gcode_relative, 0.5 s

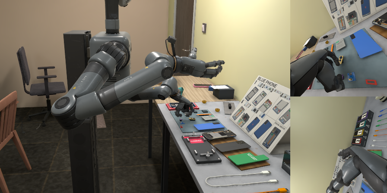R 433 -252 432, 61 77 17, 76 -51 -42, 96, tips 17 -13 122, 29 106 123, 6 107 125, -18 107 121. L 425 123 34, -4 -1 -100, -88 -48 4, 15, tips 17 -24 107, 26 -68 109, 6 -44 75, -13 -40 67. Base. Camera 160 -1278 610, 3 95 -31, 100 -3 1

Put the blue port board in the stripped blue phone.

T2 G91 G1 X-10.6 Y-24.9 Z-15.9 A0.3 B-0.5 C-10.0 S15.2
